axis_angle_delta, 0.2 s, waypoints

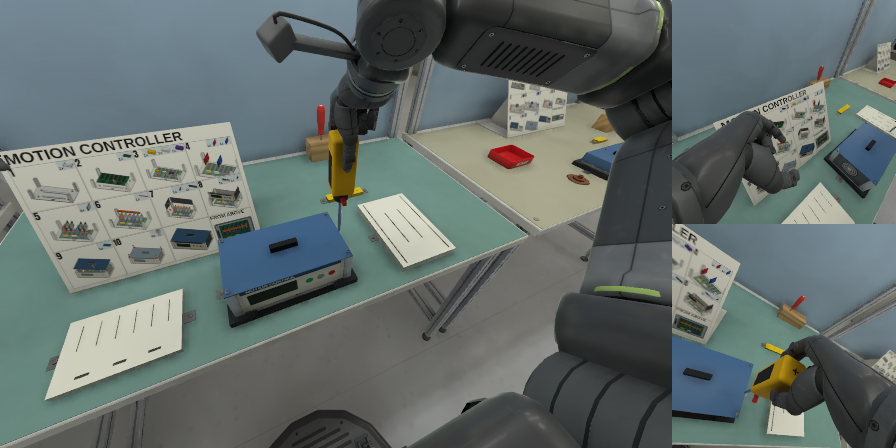R 432 -188 299, 2 0 -100, 97 -22 2, 36, tips 15 21 124, 24 72 125, 6 73 125, -11 43 56, -22 42 51. L 545 314 305, -22 -61 -77, -94 34 0, 30, tips 15 -15 124, 15 -78 126, 6 -44 74, -10 -40 66, -22 -38 59. Base. Camera 99 -31 501, 65 -29 -70, -38 -92 2

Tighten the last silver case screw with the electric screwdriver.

right position: -3.6 0.0 -0.5; rotation: 0.02 0.06 -1.00 9.0; gripper: 2.1; thumb: 0.0 2.4 -0.7; index: -0.1 -1.1 -0.2; middle: -0.1 -1.3 -0.4; ring: 0.0 0.0 0.0; little: 0.1 0.0 0.0
left position: 0.0 0.0 0.0; gripper: 3.0; thumb: 0.0 0.1 0.0; index: 0.0 0.0 0.0; middle: 0.0 0.0 -0.1; ring: 0.0 0.0 0.0; little: 0.1 0.0 0.0
base: 0.0 0.0 0.0
